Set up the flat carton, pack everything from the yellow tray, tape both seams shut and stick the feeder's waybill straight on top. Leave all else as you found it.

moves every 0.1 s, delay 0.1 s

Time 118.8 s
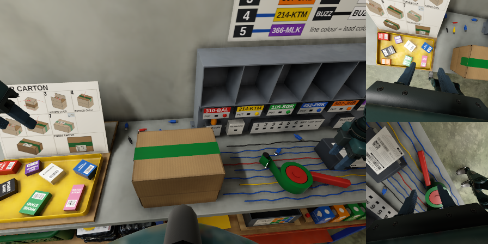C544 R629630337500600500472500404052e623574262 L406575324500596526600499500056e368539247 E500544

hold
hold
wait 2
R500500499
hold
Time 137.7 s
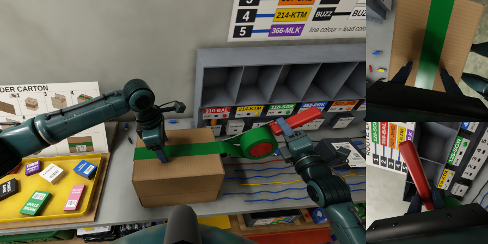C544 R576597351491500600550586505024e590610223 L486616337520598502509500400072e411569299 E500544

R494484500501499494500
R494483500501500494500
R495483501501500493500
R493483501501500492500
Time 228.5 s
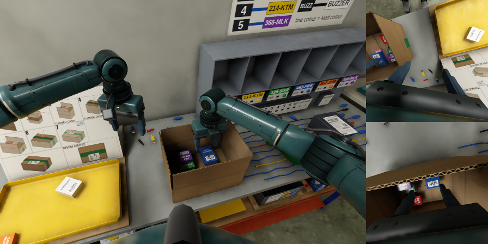C544 R522630356500600500596500528062e576574303 L459605348500600500402500521080e403555298 E500544

R500441500e506473510 L492505486490500502500
R490453500499494500500 L488507480485500503500
R475473500500483500500 L487507479482500504500
R462491501504476502500 L491504484486500503500
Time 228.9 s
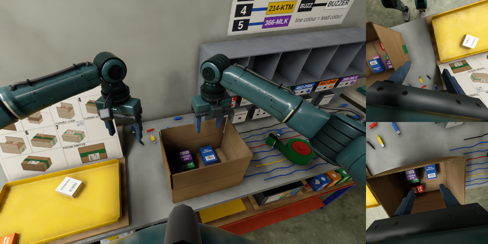C544 R519608356500600500594500534062e573565307 L455607341496599484402500521080e403556299 E500544

R458499503510474506500 L496502493
R468501502510480506500 L499500498
R485501501
R497500501501498501500
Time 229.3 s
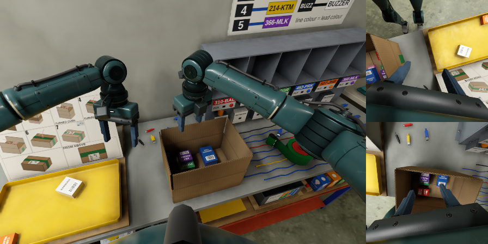C544 R505607357492599510579500562062e569565308 L453608338495597475402500521080e404556299 E500544

R500500500500500501500 L500500501
hold
hold
B500501504
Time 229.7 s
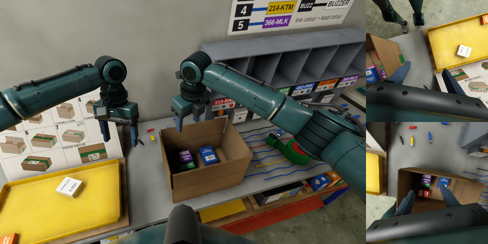C544 R504607357492599510578500562062e569565308 L453608338495597475402500521080e404556299 E500544

B500505514
B500510527
B500514541
B499518553
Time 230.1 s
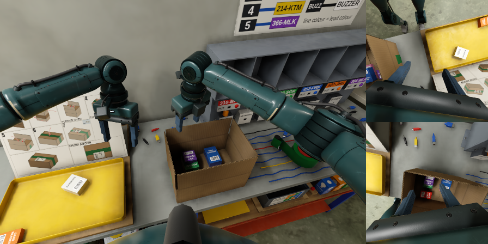C544 R504607357491599510579501562062e567565309 L453608338494597475402500521080e401556297 E500544

B499522563
B498524570
R499500500 B498525574
B498526576
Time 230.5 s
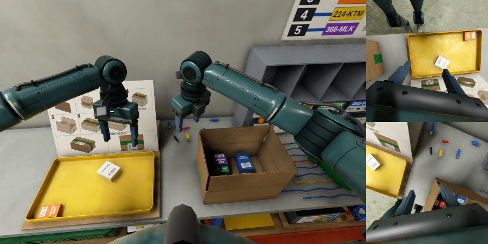C544 R504607357491599510579501562062e569565308 L453608338495597475402500521080e404556299 E500544

B498526576
B499525572
B499523566
B499520557
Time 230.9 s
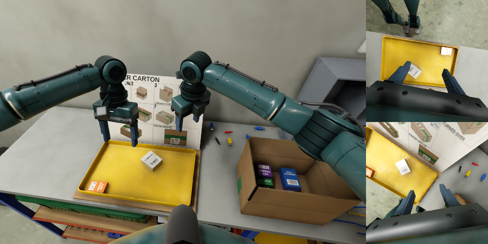C544 R505607357492599510579500562062e566565309 L453608339495597475402500521080e401556297 E500544

B499516547
B499511534
B500507521
hold
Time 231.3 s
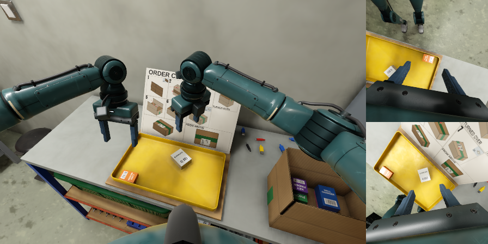C544 R505607357492599510579500562062e569565308 L453608339495597475402500521080e404556298 E500544

hold
hold
hold
hold
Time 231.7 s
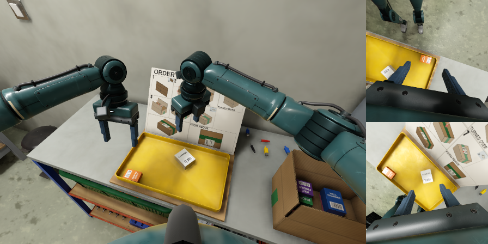C544 R504607357492599510579500562062e569565308 L453608338495597475402500521080e404556299 E500544

hold
hold
R498524500496499497513 L499524502509500498495
R497548499493499494500 L498548503517501496500
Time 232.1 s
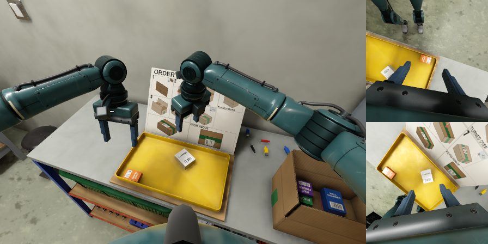C544 R504607357491599510579500562062e569565308 L453608338495597475402500521080e404556299 E500544

R495559499495498495500 L497561501513501497500
R496557501 L498559500504501499500
R497558501504498503500 L499558497492502502500
R498554502507499506500 L498553496484502504500
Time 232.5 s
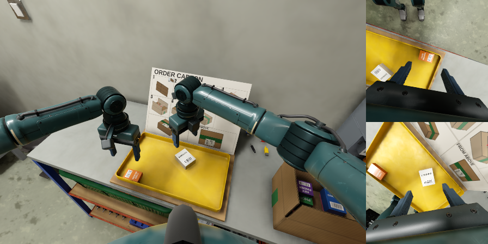C544 R503632357497600504577500564075e561575304 L452633339497599489403500522075e403568294 E500544

R499534502506499505500 L499533496488501503500
R499512501 L500512498
L499500500500500500500
hold
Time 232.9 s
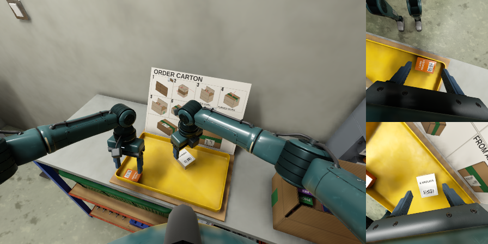C544 R502644357491599510576500565075e562580302 L452645338494597475403500524075e409572296 E500544

hold
hold
hold
R501511501 L502511501500502500500
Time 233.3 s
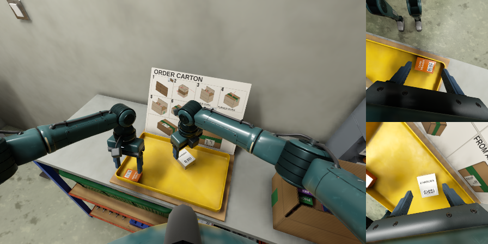C544 R502644357491599510576500565075e562580302 L452645338494597475403500524075e409572296 E500544

R501522502 L504522502500503500500
R501522501 L504521501500503500500
R500513501 L501513501
R500509500 L500509500
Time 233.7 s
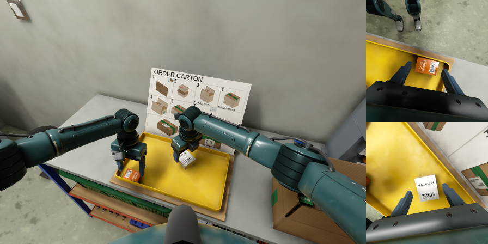C544 R502651358491599510576500565075e560582300 L453651338493597475404500527075e413575296 E500544

R500509500 L500510500
R500509500 L500510500
R499509500 L500509500
R499509500e496499500 L500509500
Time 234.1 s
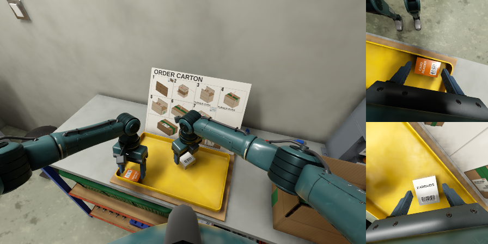C544 R502655358491599510576500565075e558583300 L453656339493597475404500527075e415577296 E500544

R500508500 L500508500
R501505501 L500505500
hold
R500500500
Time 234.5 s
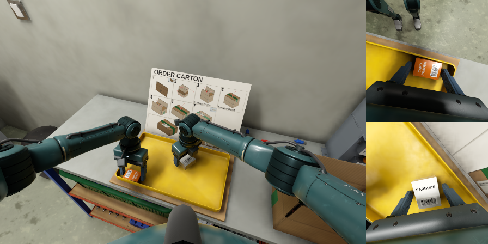C544 R502658358491599510576500565075e557583300 L453659339493597475404500527075e416578296 E500544

hold
R500500500500500500460 L500500500500500500460
R500500500500500500460 L500500500500500500460
R500500500500500500460 L500500500500500500460
R500500500500500500460 L500500500500500500460
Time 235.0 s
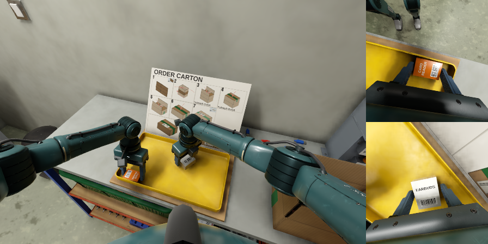C544 R502658358491599510576500565063e557583300 L453659339493597475404500527062e416578296 E500544

R500500500500500500460 L500500500500500500490
R500500500500500500490 L500500500500500500490
R500500500500500500490 L500500500500500500490
R500500500500500500490
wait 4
R500483500 L500484500e492490502
R501466500500501500500 L501467500500499500500
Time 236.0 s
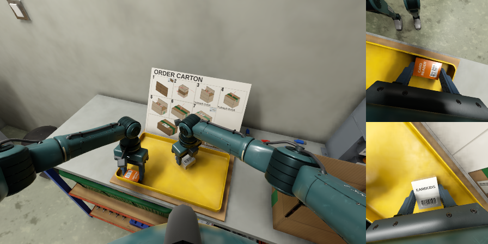C544 R502658358491599510576500565054e558583300 L453658338493597475404500527060e415577296 E500544

R504453500499503499500 L502454501503496500500
R506450498497506498500 L505450501505492499500
R509444498495510497500 L508445503509487499500
R513441497494513497500 L511441503511483499500
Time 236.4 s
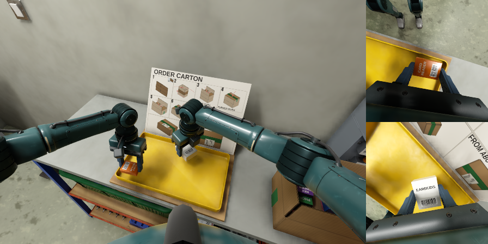C544 R504638358494599508580500560054e565576304 L454639339495598481402499519060e406568296 E500544

R518441497494515496500e512474511 L515442503513481499500
R523447496494514496500 L520447503512482498500
R535460495496510497500 L532461503508486499500e511486512
R547475493498507499500 L545474503503490500500e528490520
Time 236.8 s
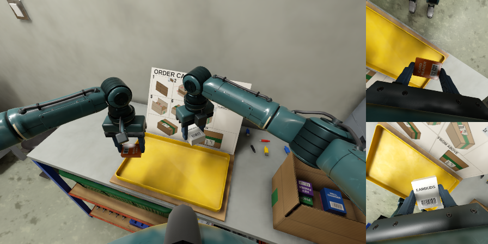C544 R513614356499600501590500543054e572567307 L462615341500600499400500493060e403561297 E500544

R557486492499505500500 L557485502500492500500
R562493491499504500500 L562491502500493500500
R563494491499504500500 L563493502501494500500
R563494491499504500500 L563493502501494500500
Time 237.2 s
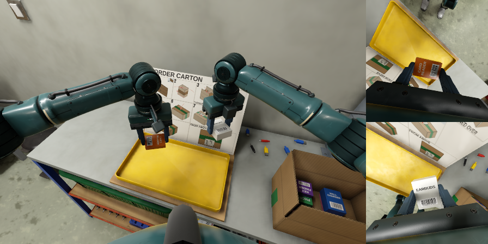C544 R533609353500600501593500537054e588567302 L482609341500600500402500483060e417560305 E500544

R563494491499504500500 L563492502500493500500
R563495492500504500500 L559493502500494500500
R562494492500504500500 L537495501501496500500
R558495492500504499500e532488474 L513498500
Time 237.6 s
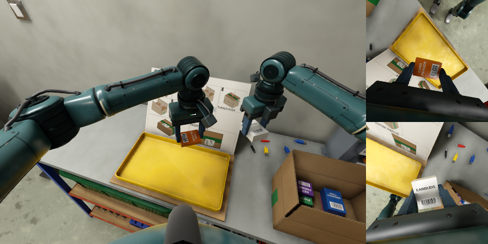C544 R560607350499600500595500532054e606566291 L508606342499600499404499474060e442559310 E500544

R536496494
R513498498
hold
hold
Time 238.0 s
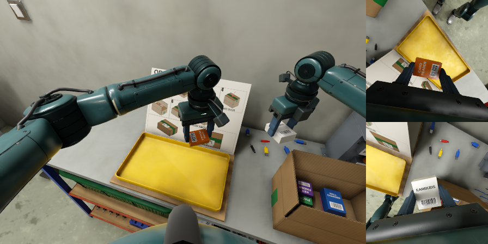C544 R577605347500600501596500528054e615562284 L512606342500600500404500472060e445558310 E500544

B500500499
B500497493
B500493481
B500489466
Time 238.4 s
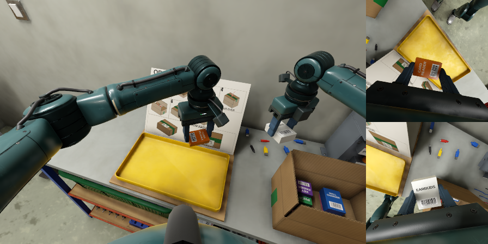C544 R577605347501600500596499528054e617562283 L512606343500600500404500472060e447558311 E500544

B500484453
B499480443
B499477434
B499476427
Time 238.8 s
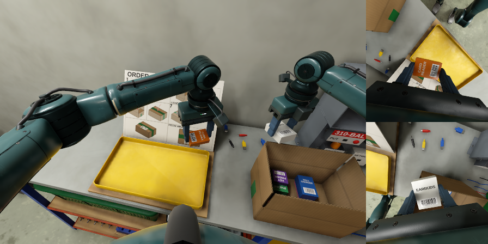C544 R577605347500600501596499528054e615562283 L512606342500600500404500472060e445558310 E500544

B499475424
L500500500 B498474423
B498474425
B499476430
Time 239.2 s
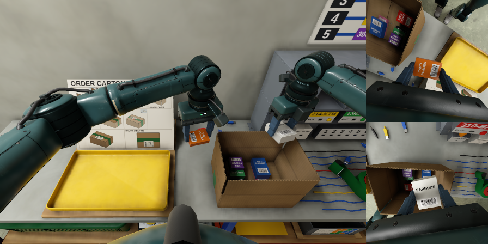C544 R576605347500600501596500528054e618562280 L512606342499600500404499472060e449558311 E500544

B499479438
L499500500500500499500 B499483448
B500487459
R499499500 B500491472
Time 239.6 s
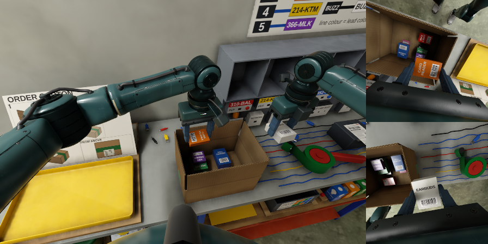C544 R576605347500600501596500528054e615562283 L512606342499600500404500472060e445558310 E500544

B500495486
hold
hold
hold
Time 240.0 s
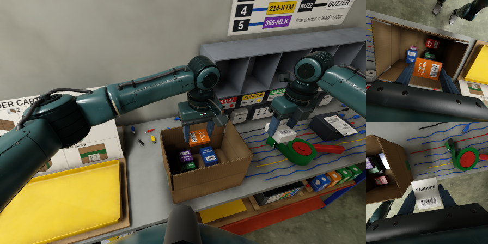C544 R576605348500600501596500528054e615562284 L512606342500600500404500472060e445559310 E500544

hold
hold
hold
hold
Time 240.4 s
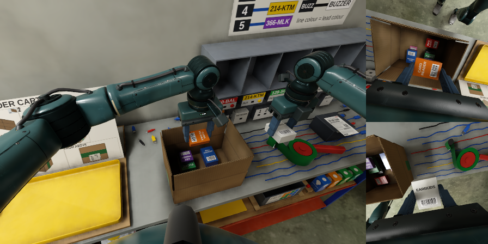C544 R576605348500600501596500528054e615562284 L512606342500600500404500472060e445559310 E500544

L502524499
L504547496499500500500
L505555491
L505550488
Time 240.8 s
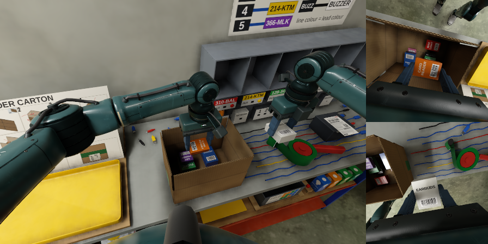C544 R576605348500600500596500528054e615562284 L513621341500600499404500472060e446566308 E500544

L503547491
L501544495499500499500
L497537490492500497500
L493530482485500495500
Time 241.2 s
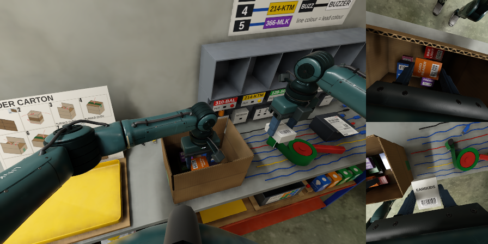C544 R576605348500600501596500528054e615562284 L514638338501600497404500472060e448573305 E500544

L492524480484500495500
L494522483486500496500
L497521490492500498500
L499520497
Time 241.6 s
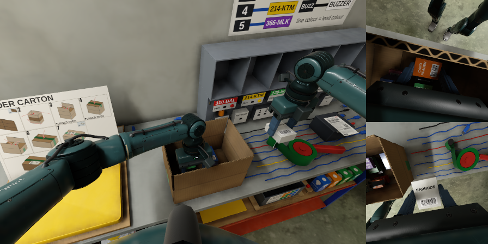C544 R576605348500600501596500528054e615562284 L511650330507597475404500472060e448581301 E500544

L499513499
L500505500500500500500
hold
hold
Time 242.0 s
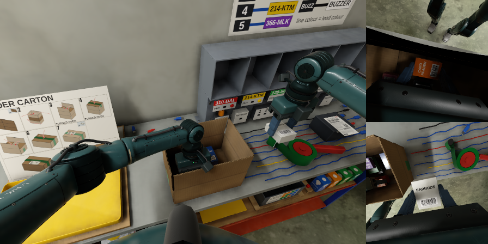C544 R576605348500600501596500528054e615562284 L511654330507597475404500472060e449582300 E500544

hold
L500502500
L500504500
L500506500
L500506500
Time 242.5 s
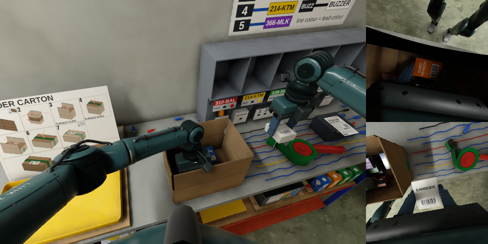C544 R576605348500600501596500528054e615562284 L511655330507597475404500472060e450583299 E500544

L500506500
L500500500
hold
hold
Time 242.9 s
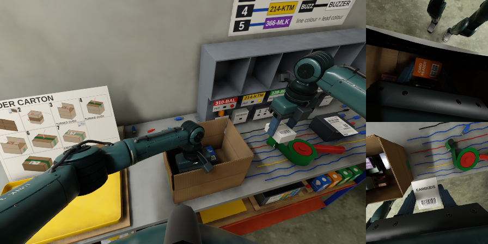C544 R576605348500600500596500528054e615562284 L511655330507597475404500472060e450583299 E500544

hold
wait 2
L500500500500500500514
hold
hold
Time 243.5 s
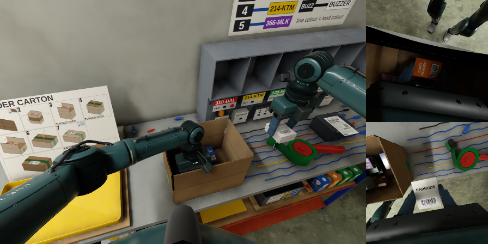C544 R576605348500600501596500528054e615562284 L511655330507597475404500472064e450583299 E500544

hold
L500498500
L499494499
L500485503502500500500
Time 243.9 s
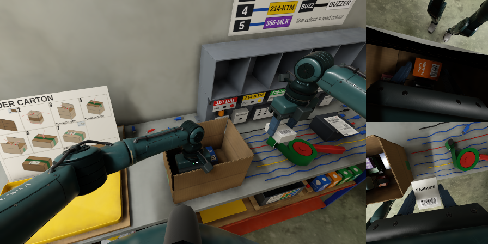C544 R576605348500600501596500528054e615562284 L511655330507597475404500472074e450583299 E500544

L503476509507500502500
L506468516513500504500
L508463521518500505500
L507455519516500504500
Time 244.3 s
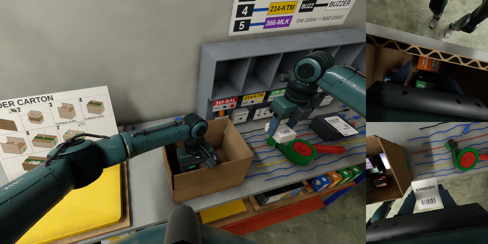C544 R576605348500600500596500528054e615562284 L512643335503599488404500472074e447577303 E500544

L503446510508500503500
R486500501 L500440503
R462500503 L500437500
R443500505 L490448501500495500500e488477508
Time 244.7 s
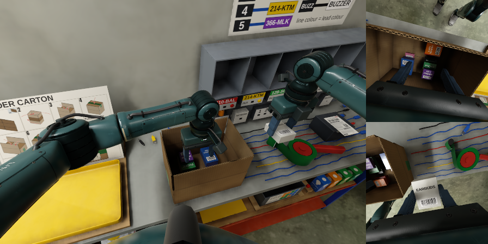C544 R572605348500600500596500528054e611564287 L514620339500600500404500472074e446566308 E500544

R437500506 L473468504500486500500e475486504
R437500506 L458486507499477500500e463496499
R438499506 L451494508499472500500
R439501505 L447497508499471500500
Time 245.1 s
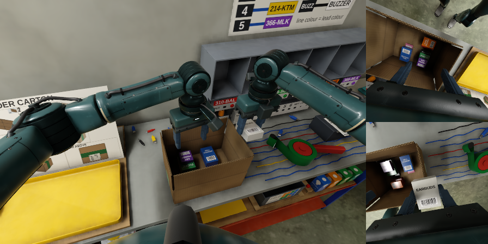C544 R546605350500600500596500528054e595566299 L501607340500600500413500450074e432563308 E500544

R442504504 L447498508500471500500
R455517504 L447498508500471500500
R477537504 L448498508499471501500
R493551506e490516496 L448498508499471501500
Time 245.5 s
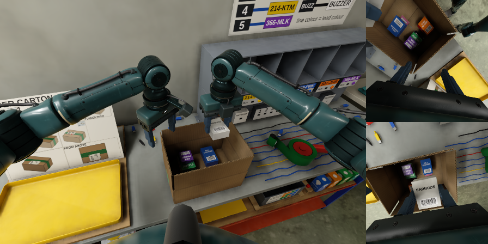C544 R526608352501600500596499528054e582568304 L482606343501600500438501422074e419564304 E500544

R498551510500501501500 L448497508500471500500
R498546509 L459498507500477500500
R499545504500500500500 L479499503500488500500
R504541505503499501500 L496500501
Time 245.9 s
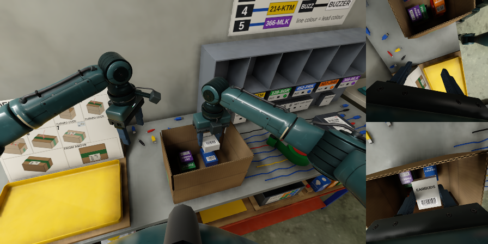C544 R523631355500600499596500527054e576576302 L460606346501600500475500403074e405564297 E500544

R510533510508500502500
R511526513510500503500
R508522511508500503500
R506516507505500501500
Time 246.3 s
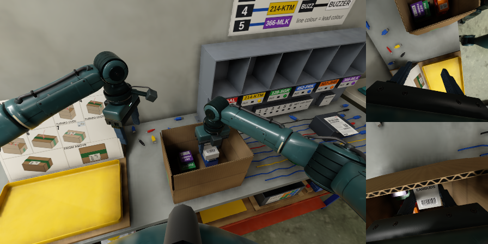C544 R526645359497600509596500528054e578581298 L460606346501600500476500403074e405564297 E500544

R502508502
R501501500501500500500
R500500500
hold
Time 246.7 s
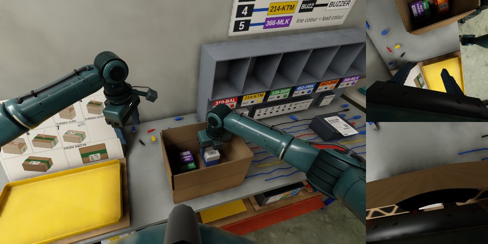C544 R528648360497599513596500528054e579582297 L460606347501600500476500403074e405564297 E500544

hold
R500500500
R500503500
R500505500
R500506499
